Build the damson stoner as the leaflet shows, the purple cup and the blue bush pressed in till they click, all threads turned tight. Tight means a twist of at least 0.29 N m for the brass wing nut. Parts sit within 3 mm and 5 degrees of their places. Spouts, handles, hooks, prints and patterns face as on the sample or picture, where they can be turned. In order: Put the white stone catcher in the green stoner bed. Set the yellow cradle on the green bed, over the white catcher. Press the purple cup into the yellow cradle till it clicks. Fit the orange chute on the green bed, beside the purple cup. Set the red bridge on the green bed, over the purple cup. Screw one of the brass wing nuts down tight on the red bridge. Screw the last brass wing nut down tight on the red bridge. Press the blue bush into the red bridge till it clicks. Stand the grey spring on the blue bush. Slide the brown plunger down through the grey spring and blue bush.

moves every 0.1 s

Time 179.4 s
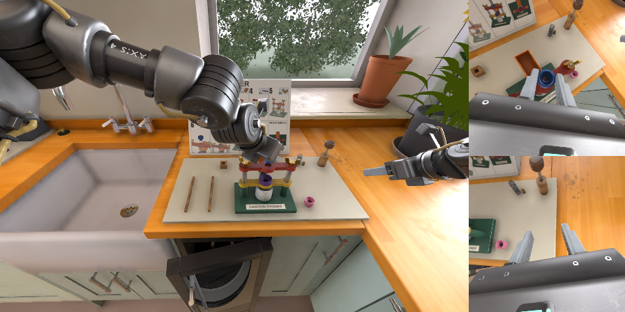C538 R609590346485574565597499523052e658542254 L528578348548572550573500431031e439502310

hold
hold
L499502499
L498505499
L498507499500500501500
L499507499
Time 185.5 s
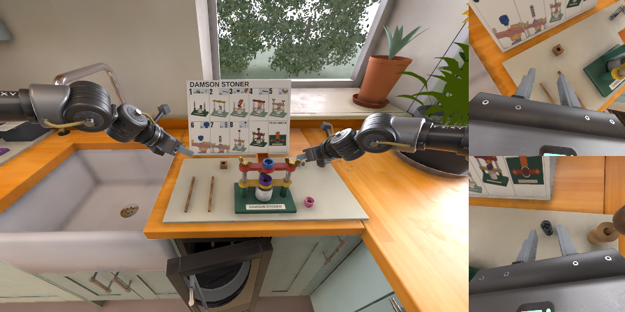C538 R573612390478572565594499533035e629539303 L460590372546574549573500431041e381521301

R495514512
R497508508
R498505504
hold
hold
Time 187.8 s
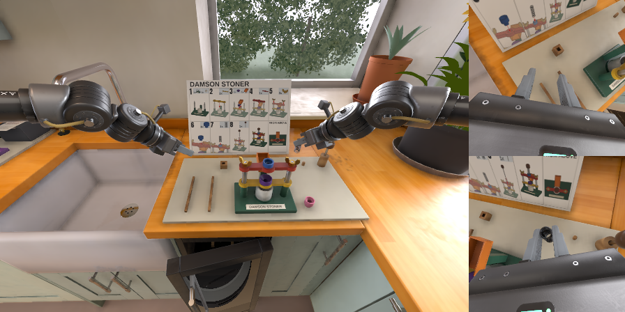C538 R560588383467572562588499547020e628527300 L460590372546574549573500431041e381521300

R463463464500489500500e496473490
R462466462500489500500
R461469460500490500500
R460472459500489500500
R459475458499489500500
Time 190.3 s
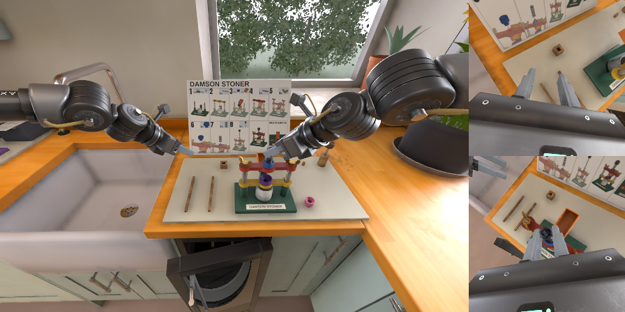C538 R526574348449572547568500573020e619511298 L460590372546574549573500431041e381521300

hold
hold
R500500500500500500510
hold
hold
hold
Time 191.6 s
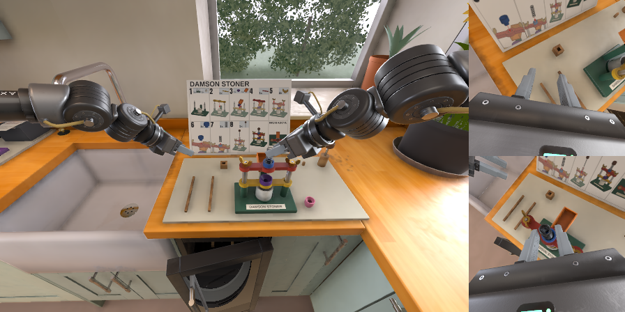C538 R529572347449572548568500573030e623511295 L460590372546574549573500431041e381521300

R546494508e535513474
R555500516499501500521e536518474
R559506524499504500500e532521477
R559509527500508500500e526521481
R557512530501512500500e521519484
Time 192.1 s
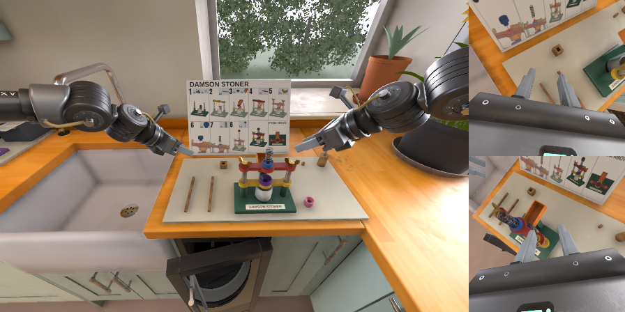C538 R553572354451572549572501570046e637519284 L460590372546574549573500431041e380521300

R556513530501513499500
R556515532500514499500
R556516532500514499500
R554518533500514500500
R554519534501514500500
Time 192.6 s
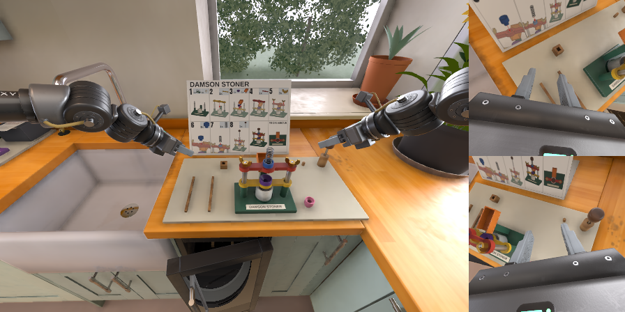C538 R580579369464572559585500553051e644527280 L460590372546574549573500431041e381521301

R549519534501513499500e501510504
R543520533501512499500e498507507
R533519528500510499500
R523517524500509500500
R512513518501506500500 L500500500
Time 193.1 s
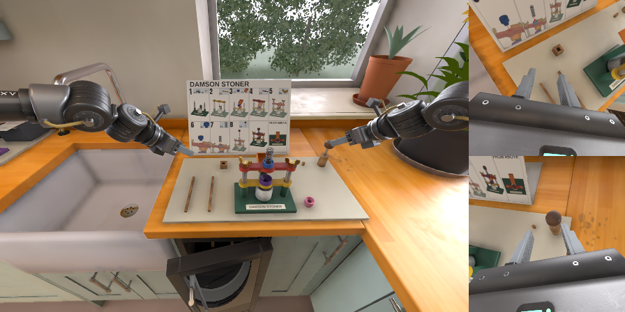C538 R599589383475572564593499536051e643531283 L460590372546574549573500431041e381521300

R506509512501504500500
R502505505
R500501501
hold
hold
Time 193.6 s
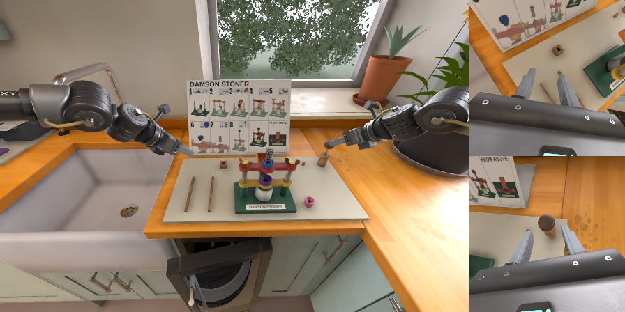C538 R600591387477572566594499533051e643533285 L460590372546574549573500431041e381521301

hold
R499503503
R497506506
R495512511
R494515515499500500500
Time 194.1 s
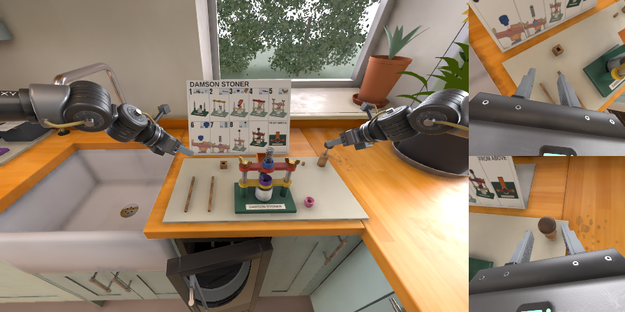C538 R599594389477572566594499533051e641533287 L460590372546574549573500431041e381521301

R495516515
R496513513
R497509508500501500500
R498504504
hold
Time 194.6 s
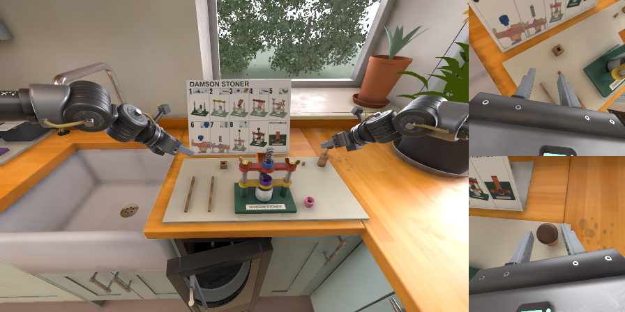C538 R597599394478572565595500533051e638536293 L460590372546574549573500431041e381521300

R500500500
R500500500500500500480
hold
R500500501
hold
R500500500
hold
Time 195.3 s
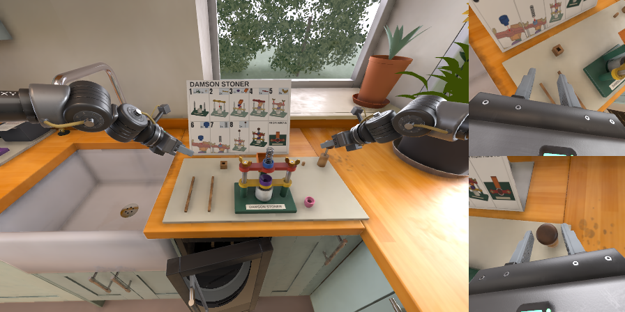C538 R597599394478572565595500532051e638536293 L460590372546574549573500431041e381521300

hold
hold
hold
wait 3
R500494500
R500486500
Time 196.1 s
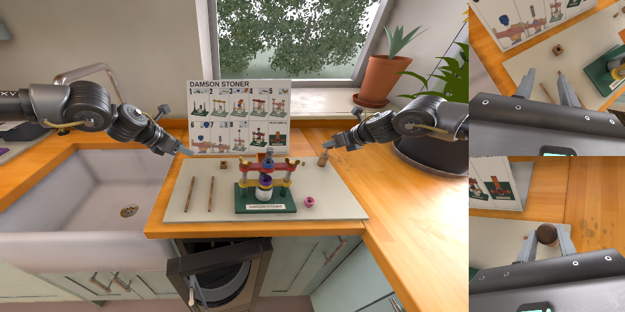C538 R598599394478572565595500532035e638536293 L460590372546574549573500431041e381521300

R499474500
R498465499
R496459498500499500500
R492458494e496477494
R480458487500498500500e495475493
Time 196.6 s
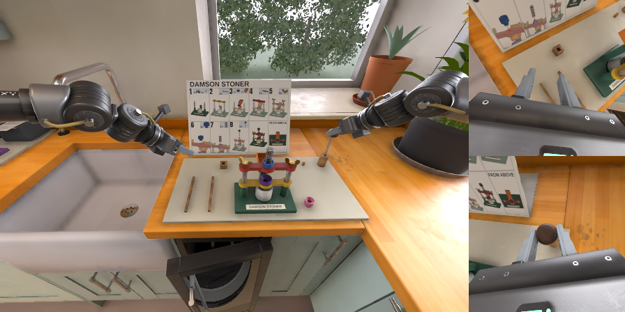C538 R596583393477572565594500533035e637528291 L460590372546574549573500431041e381521300

R468459480500497500500e495474492
R458460474500496500500
R455462471500495500500
R453465470500495500500
R453468470500495500500
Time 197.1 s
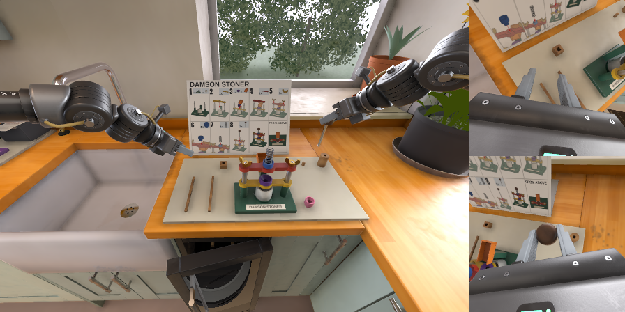C538 R578565382473572564592499539035e634517288 L460591372546574549573500431041e381521301

R452470469500496500500
R451470468500496500500e482472497
R450471468500496500500
R449472468499495500500
R449474467499495500500
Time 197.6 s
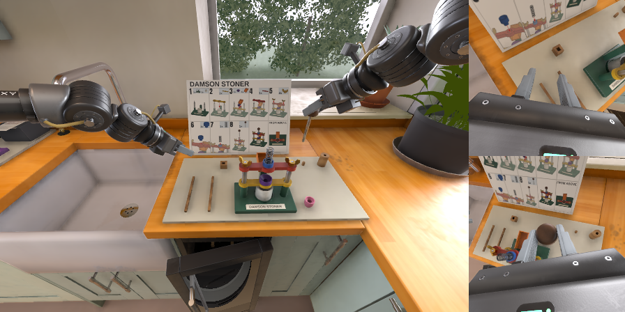C538 R555551367469572562589499545035e626505287 L460590372546574549573500431041e381521301

R450476467500496500500
R450478468500496500500e472472498
R452481469500496500500e471473497
R458487472500496500500
R466495477500497500500
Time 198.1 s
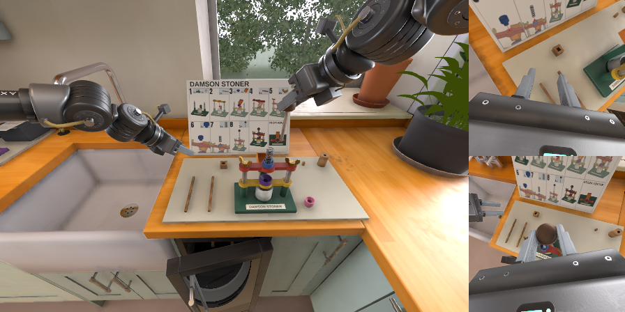C538 R532541352466572560586499551035e613492286 L460590372546574549573500431041e381521301

R479502486500498500500
R488506493
hold
hold
R500500499
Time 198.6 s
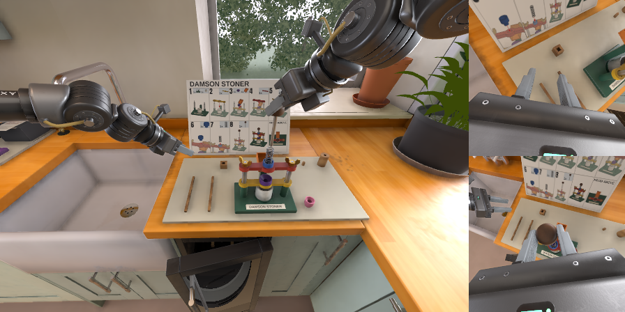C538 R526542348464572560585499552035e609491287 L460590372546574549573500431041e381521300

R500500499
hold
R500501500
R500504500500500501500
R500508499
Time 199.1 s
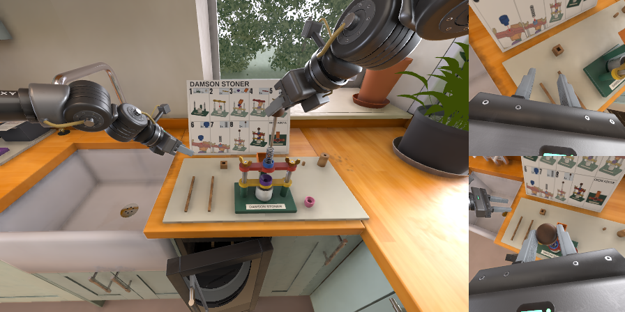C538 R526543348464572560585499552035e609491288 L460590372546574549573500431041e381521300

R500511499
R500514499
R500517500499500500500
R500519500
R500519500
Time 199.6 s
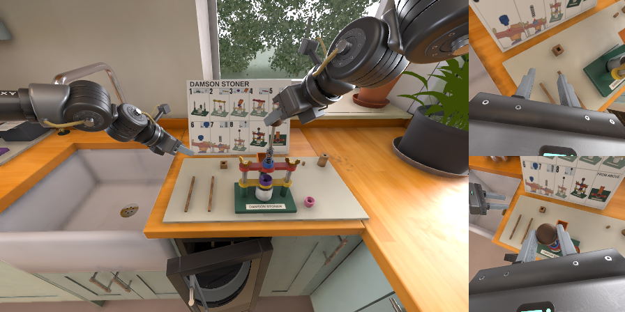C538 R526549348464572559585500552035e610494291 L460590372546574549573500431041e381521301

R500519500
R500519500e500505506
R500518500
R500518499
R500519499
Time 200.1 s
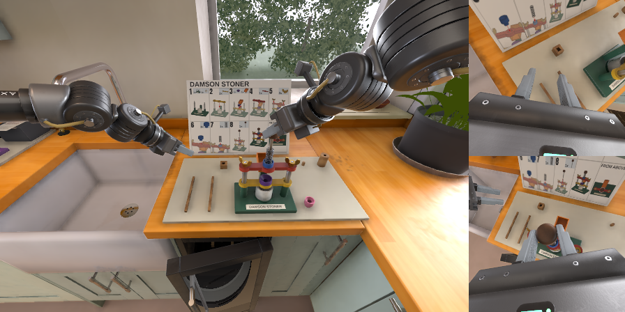C538 R526559348464572559585500552035e610497294 L460590372546574549573500431041e381521301

R500518500
R500518500
R500517500
R500515499
R500511499
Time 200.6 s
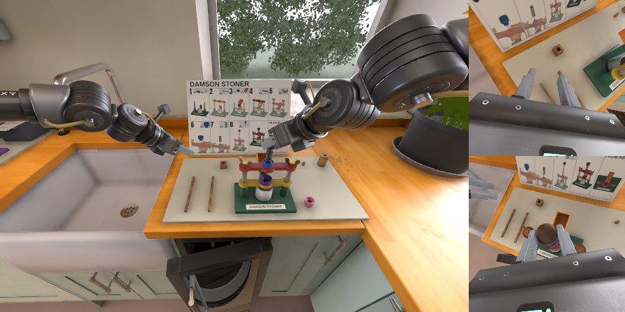C538 R526567348464572559585500552035e610501298 L460590372546574549573500431041e381521300

R500506500
hold
hold
R500501500500500500511
hold
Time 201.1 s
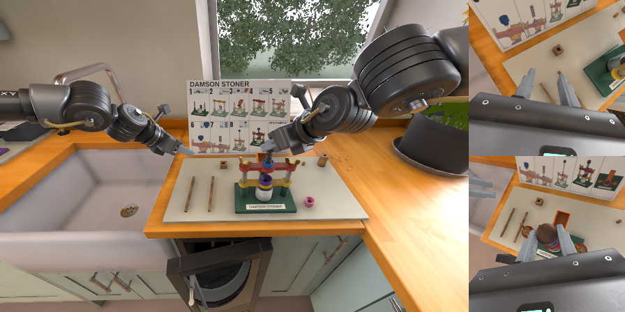C538 R526569348464572559585500552043e610502299 L460590372546574549573500431041e381521301

R500500500
hold
hold
hold
R501499499
R502496497
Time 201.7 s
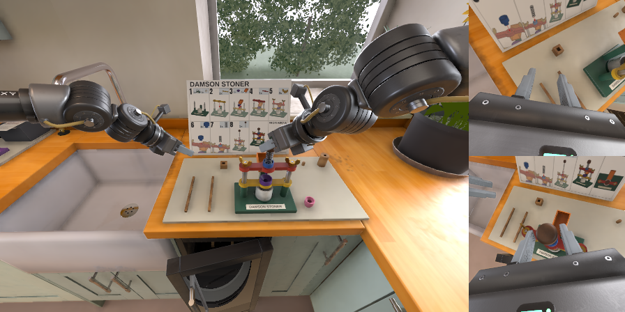C538 R526569348464572559585500552046e610502298 L460590372546574549573500431041e381521300

R505492492
R509485484
R513480474e514485475
R517478465e517482468
R518480460
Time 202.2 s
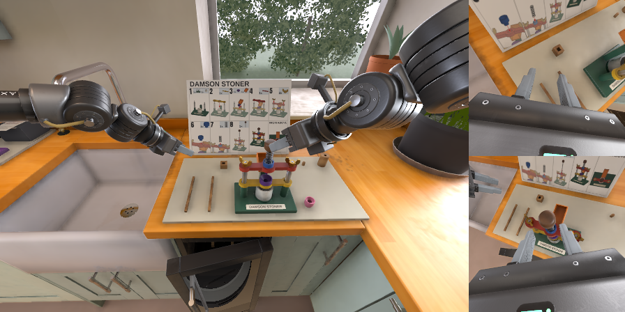C538 R532561338464572559585500552046e615497290 L460590372546574548573500431041e381521300

R516484463
R513488470
R509492480
R506495488
R503497494
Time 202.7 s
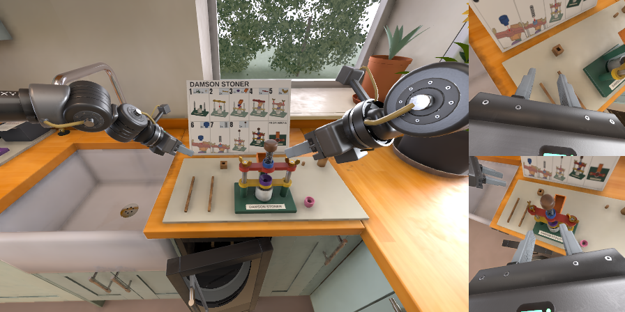C538 R537556326464572559585500552046e621494279 L460590372546574549573500431041e381521300

hold
R500500499
hold
hold
hold
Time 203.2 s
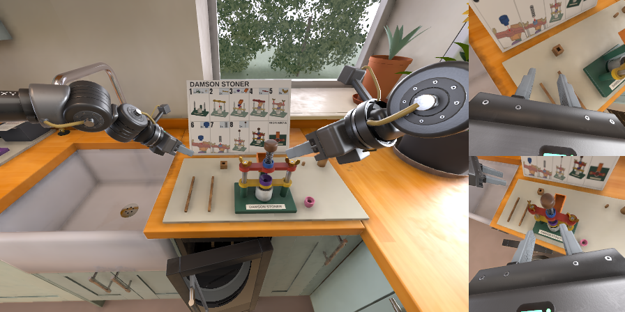C538 R537556326464572559585500552046e621493279 L460590372546574549573500431041e381521300

hold
hold
hold
hold
hold
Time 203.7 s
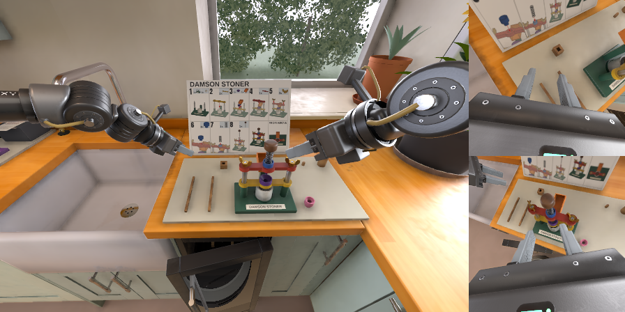C538 R537556326464572559585500552046e621493279 L460590372546574549573500431041e381521300

done
